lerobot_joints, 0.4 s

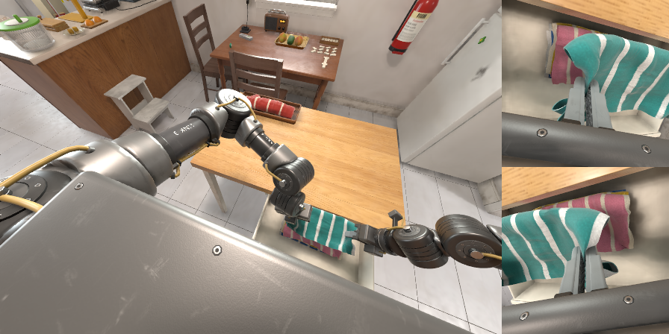R joints 79 57 -123 131 -36 -32 -35, 350 -259 893, 18 31 -94, 3 -95 -31, 4. L joints 75 -3 -110 112 -63 -38 17, 349 -68 893, 18 -31 -94, -3 -95 31, 4. Torso joints 839. Base. Camera 114 24 1521, 50 20 -84, 37 -93 0
{"right_j1.pos": 79.0, "right_j2.pos": 57.1, "right_j3.pos": -122.6, "right_j4.pos": 131.5, "right_j5.pos": -35.7, "right_j6.pos": -31.5, "right_j7.pos": -35.4, "right_grip.pos": 4, "left_j1.pos": 74.8, "left_j2.pos": -2.7, "left_j3.pos": -110.1, "left_j4.pos": 111.9, "left_j5.pos": -62.8, "left_j6.pos": -37.5, "left_j7.pos": 17.5, "left_grip.pos": 4, "t1.pos": 839.1, "forward.pos": 0.0, "left.pos": 0.0, "turn_left.pos": 0.0}

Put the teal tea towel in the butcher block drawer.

{"right_j1.pos": 71.0, "right_j2.pos": 57.3, "right_j3.pos": -121.8, "right_j4.pos": 125.9, "right_j5.pos": -27.4, "right_j6.pos": -33.6, "right_j7.pos": -45.0, "right_grip.pos": 3, "left_j1.pos": 69.8, "left_j2.pos": -3.0, "left_j3.pos": -113.0, "left_j4.pos": 106.0, "left_j5.pos": -57.4, "left_j6.pos": -41.9, "left_j7.pos": 10.3, "left_grip.pos": 0, "t1.pos": 839.1, "forward.pos": -0.1, "left.pos": 0.0, "turn_left.pos": 0.0}
